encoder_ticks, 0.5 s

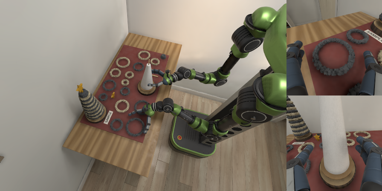R joints -25 -10 126 34 -39 66, 563 -2 968, 98 10 -16, 10 -99 0, 106, tips 0 -62 146, 12 61 147, -12 61 147. L joints -7 -7 119 -29 -50 133, 565 317 874, 45 78 -44, 85 -53 -7, 126, tips 0 82 142, 12 -81 143, -12 -81 143. Torso joints 520. Base. Camera 461 610 1771, 12 -49 -86, -96 -29 3
1762,1938,3483,2435,1601,2795,106,0,-62,146,12,61,147,-12,61,147,1967,1973,3397,1723,1482,3560,126,0,82,142,12,-81,143,-12,-81,143,520,0,0,2048

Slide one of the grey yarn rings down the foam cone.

1809,2200,3585,2339,1191,3042,126,0,-80,143,12,79,144,-12,78,144,1981,1966,3350,1717,1535,3578,118,0,68,145,12,-67,147,-12,-67,147,520,0,0,2048
